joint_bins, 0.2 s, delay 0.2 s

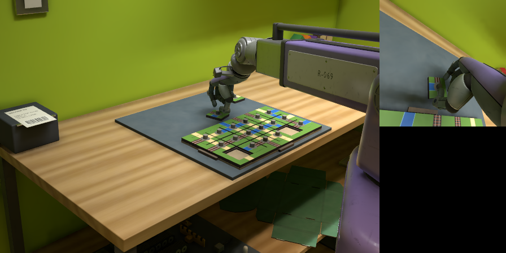R joints 50 82 105 7 -45 -11, 512 -512 28, 0 0 -100, 73 -68 1, 9, tips 18 28 104, 18 68 105, 6 36 87, -9 31 78, -18 32 70. Torso joints 664. Camera 172 699 517, 30 -87 -40, -94 -35 4

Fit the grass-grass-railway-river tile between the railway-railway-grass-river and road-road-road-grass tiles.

128 126 129 127 130 128 6 128 129 128 128 127 128 128 128 128 128 128 128 128 128 128 128
